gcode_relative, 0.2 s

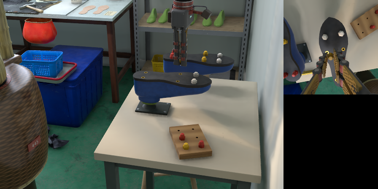R 557 398 201, 0 0 -100, -1 -100 0, 16. Camera 907 -718 697, -36 80 -48, 92 40 -3

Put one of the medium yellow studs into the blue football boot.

G91 G1 X-5.0 Y8.9 Z0.0 A0.1 B-0.2 C16.5 S0.2
